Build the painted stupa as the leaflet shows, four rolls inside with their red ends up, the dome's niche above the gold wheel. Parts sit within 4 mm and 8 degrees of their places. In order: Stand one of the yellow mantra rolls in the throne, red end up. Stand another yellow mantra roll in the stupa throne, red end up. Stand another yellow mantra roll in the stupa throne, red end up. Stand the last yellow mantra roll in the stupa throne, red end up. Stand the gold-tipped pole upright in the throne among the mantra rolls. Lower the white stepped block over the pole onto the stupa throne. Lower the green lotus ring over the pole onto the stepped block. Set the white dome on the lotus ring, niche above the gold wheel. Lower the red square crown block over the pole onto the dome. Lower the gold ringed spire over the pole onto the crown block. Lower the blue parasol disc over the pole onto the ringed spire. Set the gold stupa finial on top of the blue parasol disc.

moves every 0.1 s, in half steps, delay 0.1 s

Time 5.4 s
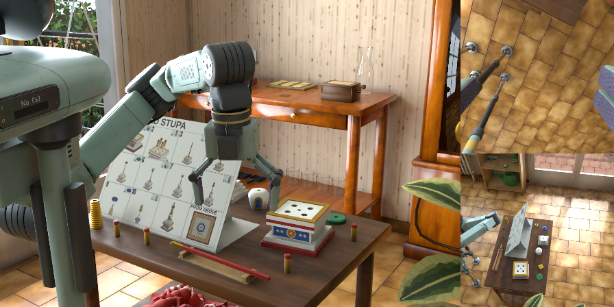C517 R501595475505600503598496480120e457558549

hold
R495494520502500498500
R485484548505502493500
R478476576508502489500
R473472593512504487500e433516546
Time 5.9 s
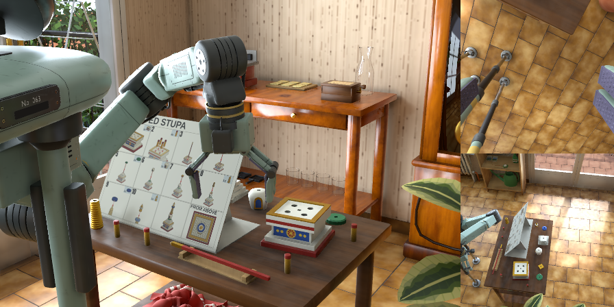C517 R499592481508600505597493479120e453558552

R472470603514504488500e421514544
R470472603515502490500e400496535
R468472605517502490500e391492528
R468472605517504490500e386492521
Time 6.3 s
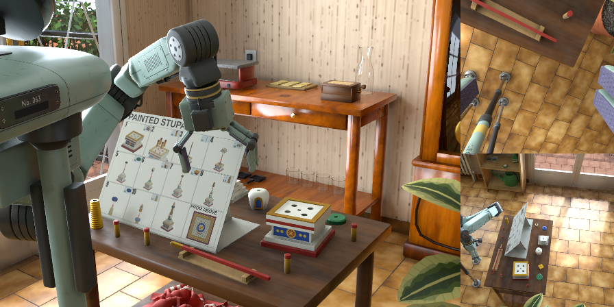C517 R492586503518597515596486476120e435560561

R470476605517504490500e382488510
R470480603519502490500e383490502
R468482603521502493500e386494495
R464484606521502493500e394506492
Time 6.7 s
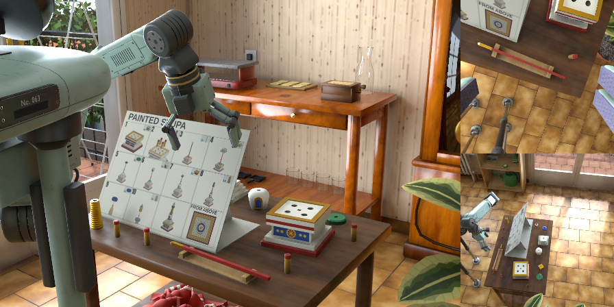C517 R485581526525593527594483471120e409559564

R460480602523502493500e395506484
R454476599523502493500e406512481
R447468592525500495500e407506473
R442462585527500498500e410502466
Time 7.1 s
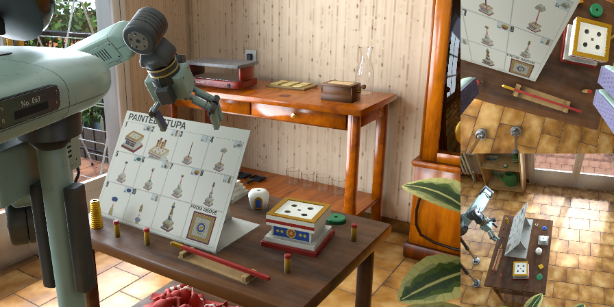C517 R476576548530586541593484467120e386561561

R437452576529500498500e416504463
R432446568528500500500e416498452
R427442563528498502500e425498454
R426438559530498502500
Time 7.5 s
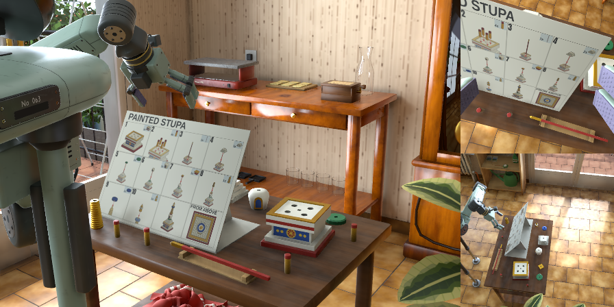C517 R461566564531576558593490463120e367562552

R435446550526498503500e443504458
R444456541522496505500e448490449
R462470525514496504500e466492465
R485488510
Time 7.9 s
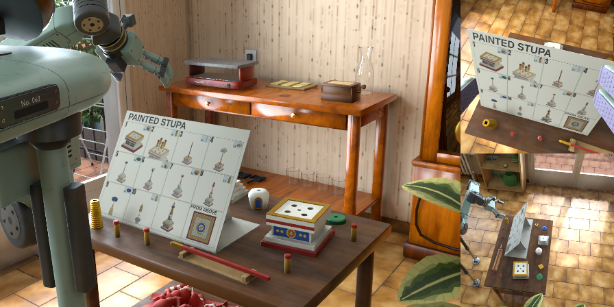C517 R447555574528565571593499464120e355562542

R499500504502500500500
hold
R500500500
B496500495
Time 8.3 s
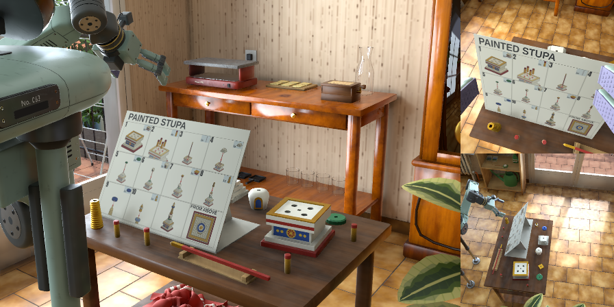C517 R446554575527564572593500464120e353562541

B487502482
B475504465
B464505450
B456506441
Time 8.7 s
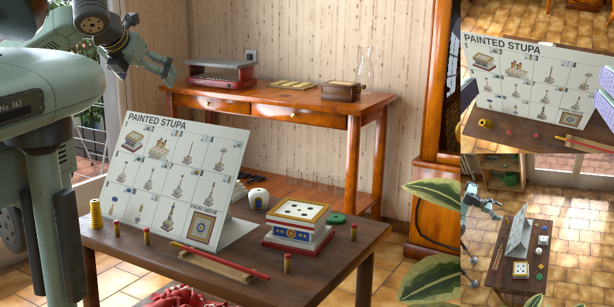C517 R453554565532564569591500458120e357562538

B453507437
B455507439
B463506448
B472504461
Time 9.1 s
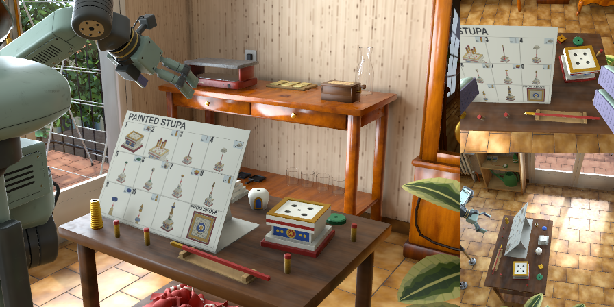C517 R468554533545564563581500442120e368562526

B484503477
hold
hold
hold
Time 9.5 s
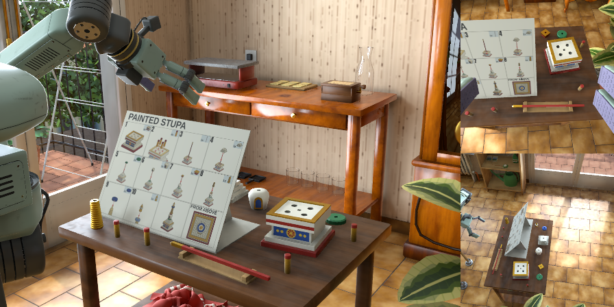C517 R471554523548564560578500437120e372562520

hold
hold
hold
R482508528496496503500
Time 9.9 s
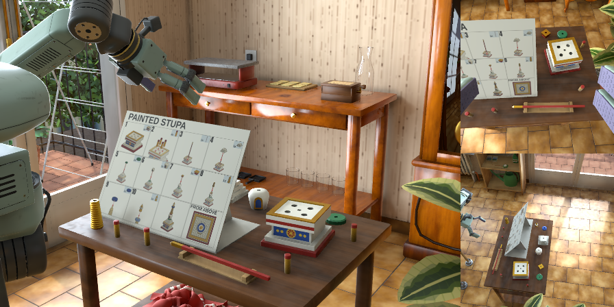C517 R471554524548564560578500437120e372562520

R464516556491494507500
R451522576487492510500e459522488
R449524582484490512500e453506476
R452520572487490510500
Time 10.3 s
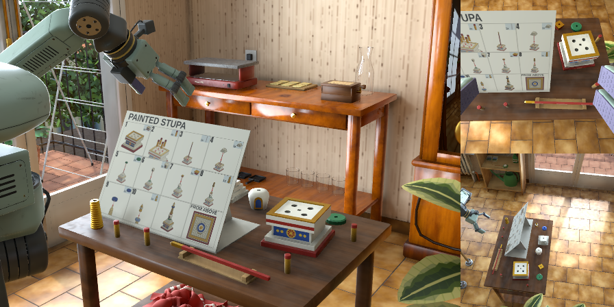C517 R463558536541572556581500441120e367565519

R462514557491492507500
R479510536496494503500
hold
hold
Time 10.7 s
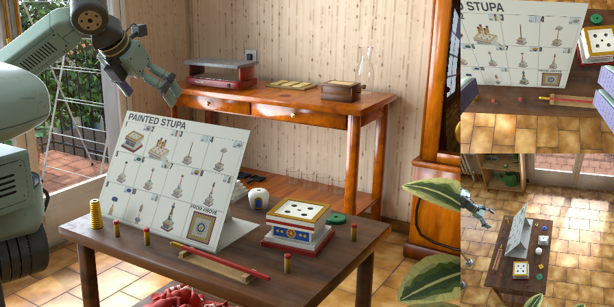C517 R457561547536577553583500445120e362567517

hold
R496530503496500503460
R491562509493500505460
R488584513491500507460e467524488
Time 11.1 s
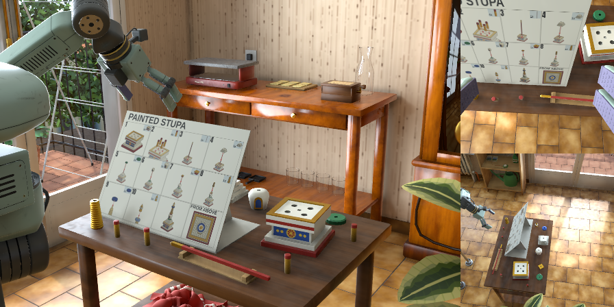C517 R456565547534578552584500445119e361568517

R486596512489500509460e466524485
R484600512487500508460e474540497
R484604514487500508460
R486602514487500508460
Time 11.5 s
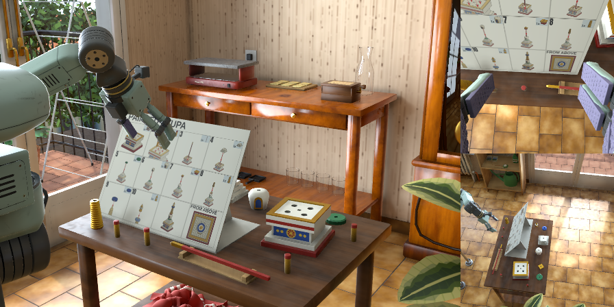C517 R453586550530584545584500445089e355575515

R484602514487500508460
R484600514487500508460
R484604514489500509461
R486602514489500509500
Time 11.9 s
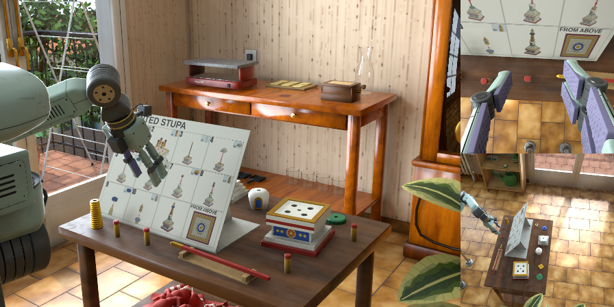C517 R449609553524590537584500445052e352586516

R486598514487500506500
R487584510489500507500
R489566509493500505500
R495536505497500504500
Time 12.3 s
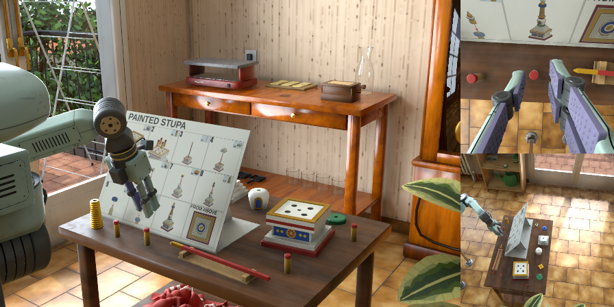C517 R447629556519594529584500445027e351595516

hold
hold
hold
R498524500
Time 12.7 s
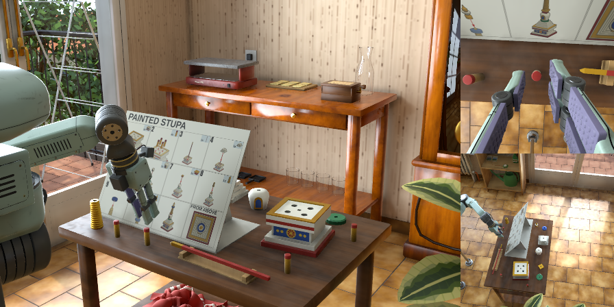C517 R446632556518594529584500445027e351597516

R496548501498500500500
R498550502
R498534500e495524495
R498516500e498518498
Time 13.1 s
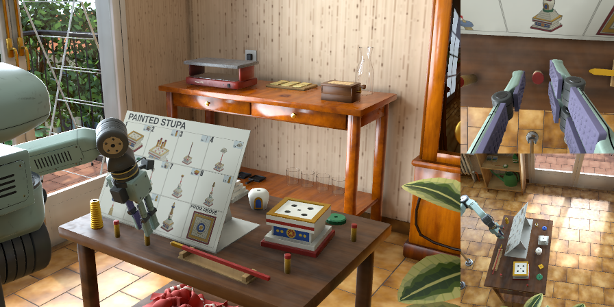C517 R446640557518594528584500445027e350601515

hold
R500502500
hold
R502500500500500500473
hold
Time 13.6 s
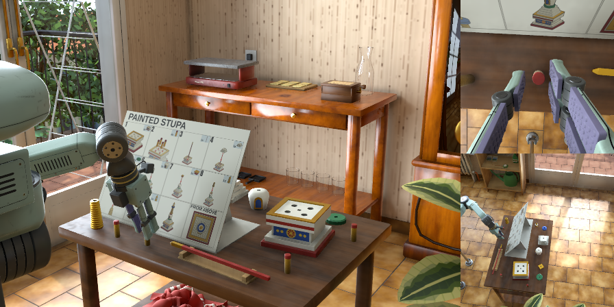C517 R445642557518594528584500445027e349604515

R500500500
hold
hold
hold
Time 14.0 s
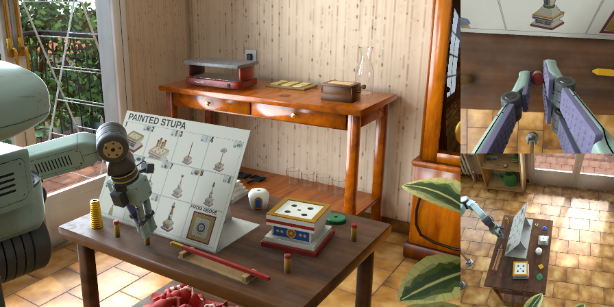C517 R446642557518594528584500445013e350604515

R500494500
R504468499
R513444496500502500500
R540438485500504500500
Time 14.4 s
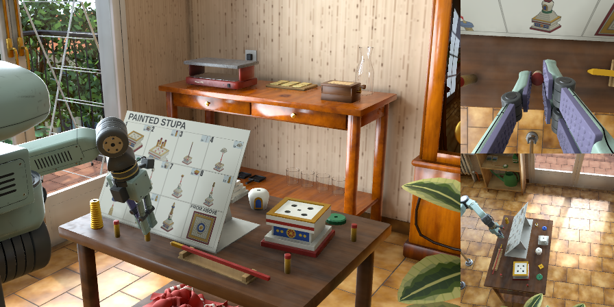C517 R446637556519594528584500445012e350602515

R570446477502508498500
R589458472502508498500
R597466471502508498500
R598474473500510500500
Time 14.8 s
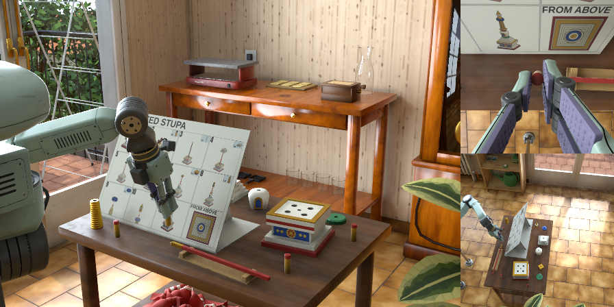C517 R462626551520594528581500441012e361593523

R600480475500510500500
R602486479500508498500
R603488484500508498500
R604488490500508498500
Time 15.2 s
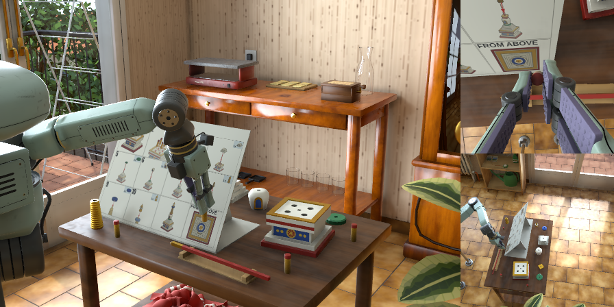C517 R484622547522594526577500436012e380587532

R605490496502508498500
R602490506502508498500
R603488516500506498500e596496505
R600488525500506500500
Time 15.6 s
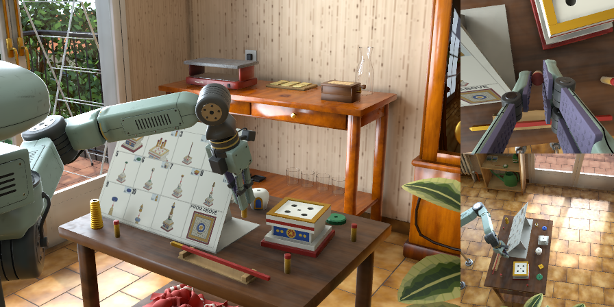C517 R507619547523594525573500431012e402583536

R600486534500508500500
R598484539
R595486545502506498500
R595488547502506498500
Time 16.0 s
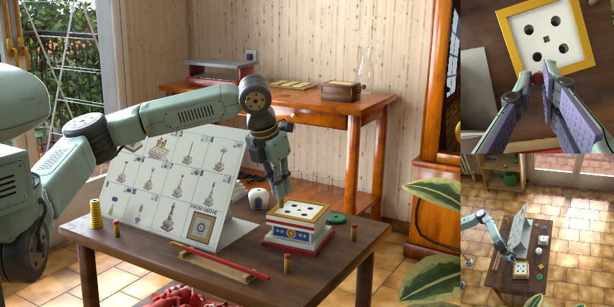C517 R529616554524594523570500428012e424581535

R587492544502506498500
R564510533502504498500
R538528521502502498500
R515526512
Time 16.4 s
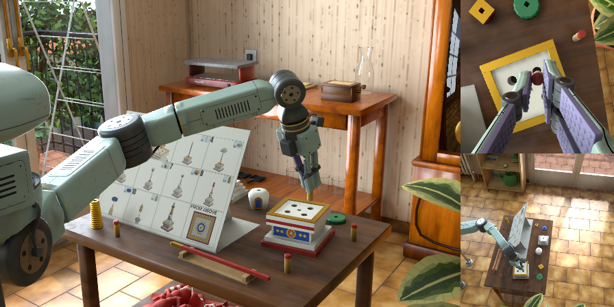C517 R545617562524595522567500426012e444581529

R503510506
hold
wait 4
R500500502
hold
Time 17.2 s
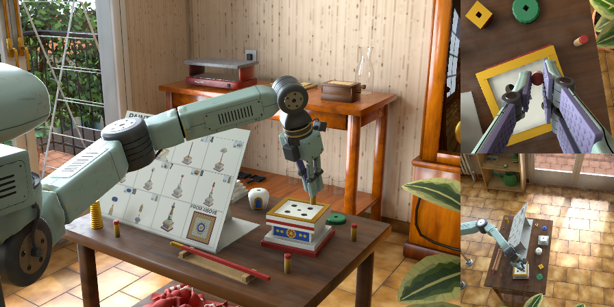C517 R546619563525594522567500425012e445582529

hold
hold
R495504495500500502500
R491508493501500504500
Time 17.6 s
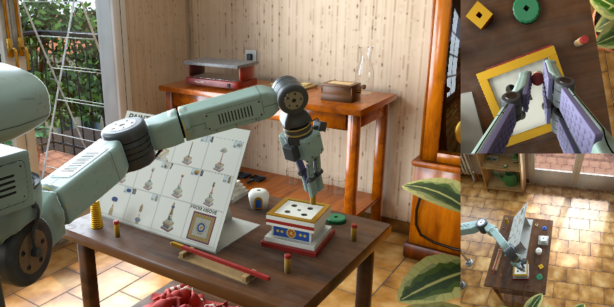C517 R546619563525594522567500425012e445582529

R495510495
R498510498
R500510500
R500512500
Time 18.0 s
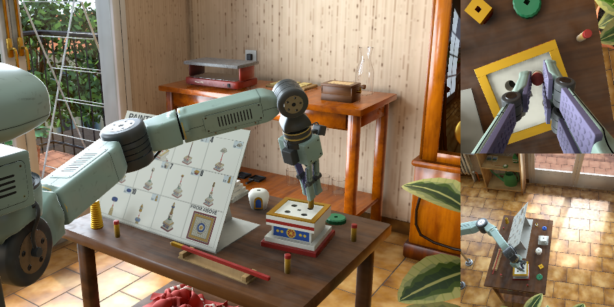C517 R545621562523595523567502425012e444583529

R500520500
R500526500
R500524500
R500518498
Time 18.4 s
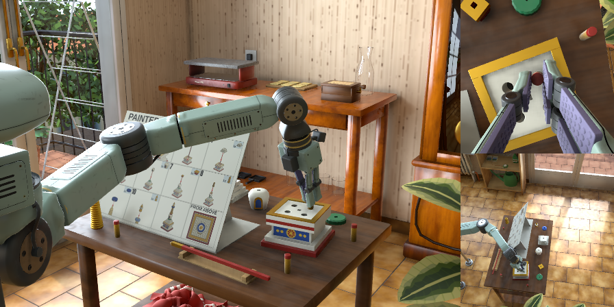C517 R545626562523595523567502426012e444585530

hold
R500502500
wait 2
R500500500500500500515
hold
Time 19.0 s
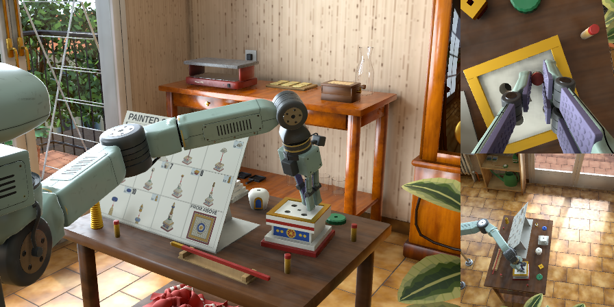C517 R545627562523595523567502425012e443586530

hold
hold
hold
hold
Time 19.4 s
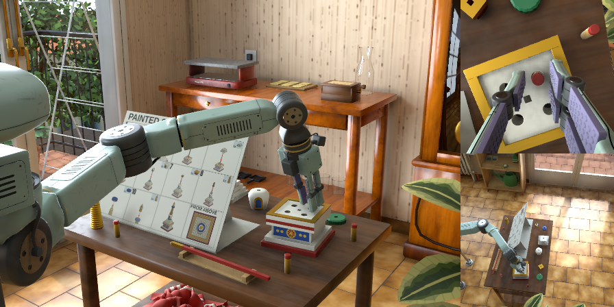C517 R545627562523595523567502425027e443586530

R500482500500502500500
R500450498500504500500
R521444495500510498500
R556474491503520496500
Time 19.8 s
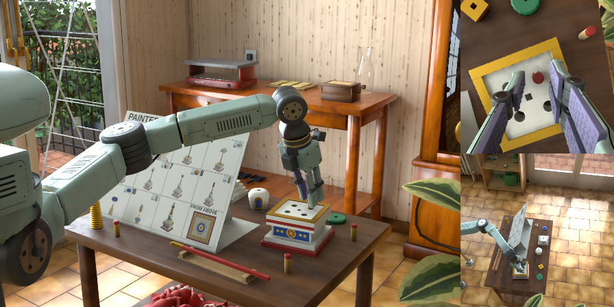C517 R545623562524595523566502424027e444583530

R582514489503526494500
R589544484503524494500
R581554485503520496500
R570554491501516496500
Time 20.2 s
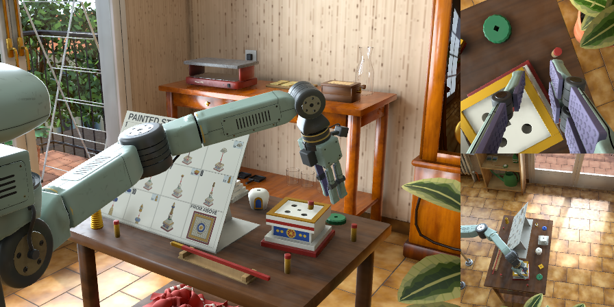C517 R560623560530593519552500415027e457585523

R547538498501510496500
R518516500
hold
R500500502
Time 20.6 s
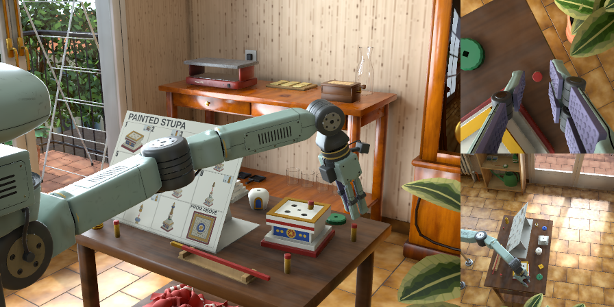C517 R570631558533593516545500411027e467589517

hold
hold
hold
R500524500
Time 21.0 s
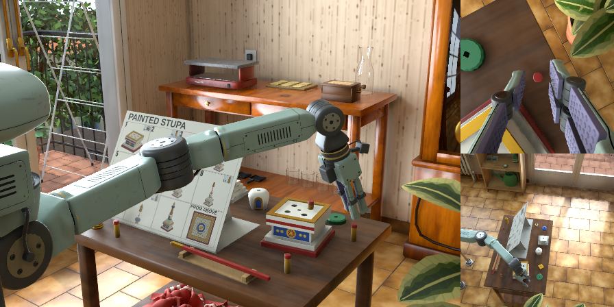C517 R570631559533593517545500411027e466589517

R500548500
R500552500
R498536500500502500500
R498516500
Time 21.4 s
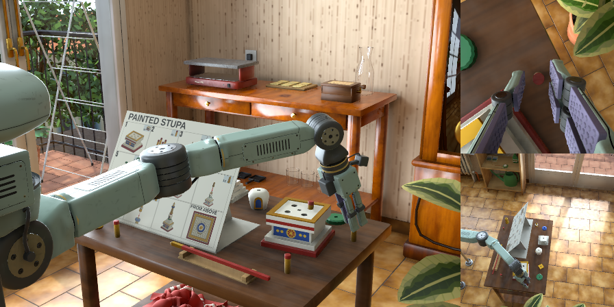C517 R570640559533593517545500411027e465593518

hold
hold
hold
R500500500500500500472
hold
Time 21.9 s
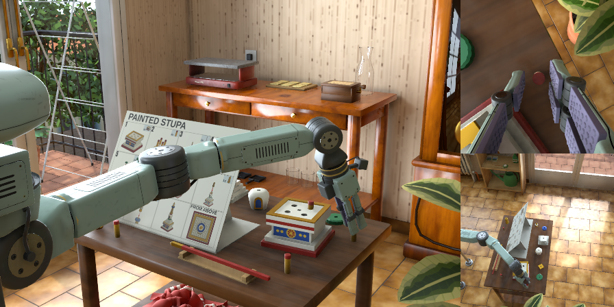C517 R570641559534593517544500410027e465594519

hold
hold
hold
hold
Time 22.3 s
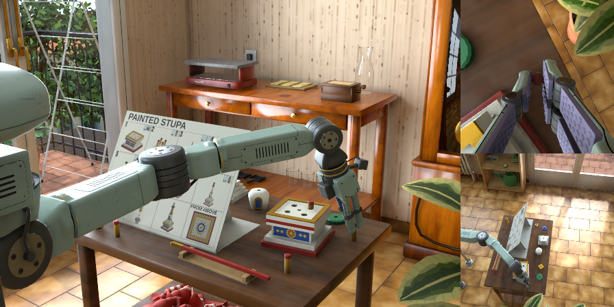C517 R570641559534593517544500410012e465594519

R500484502
R498458502500498500500
R488432502500496500500
R471418508500494500500
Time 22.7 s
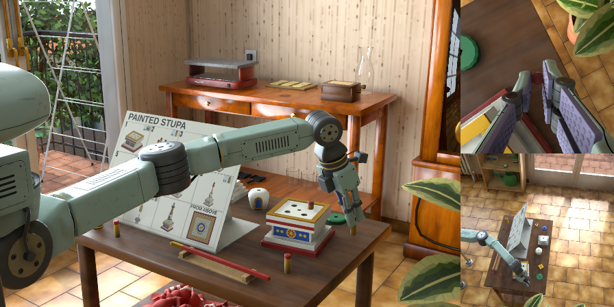C517 R570635559534593517545500411012e465592519

R454418514500490500500
R441424516500488500500
R431434519500484502500
R420446524498482502500e435478532
